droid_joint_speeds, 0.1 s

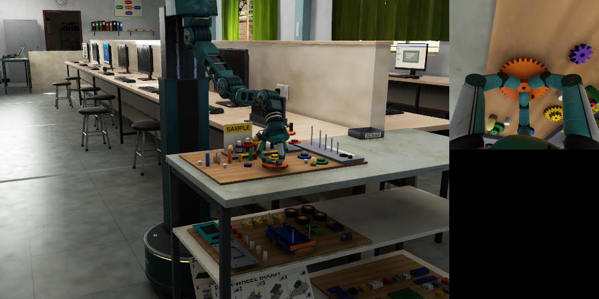R joints -6 48 45 -12 -55 -161, 687 45 794, 0 0 -100, -99 16 0, 16, tips 0 -16 135, 14 8 136, -15 8 136. Torso joints 613. Base. Camera 2048 -802 1241, -88 42 -24, 43 90 0

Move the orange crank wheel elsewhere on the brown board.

[0.03, 0.04, -0.10, 0.10, 0.03, -0.03, 0.99, 0.000, 0.000, 0.000, 0.000, 0.000, 0.000, 0.000, 0.000, 0.000, 0.000, 0.000, 0.000, 0.00]
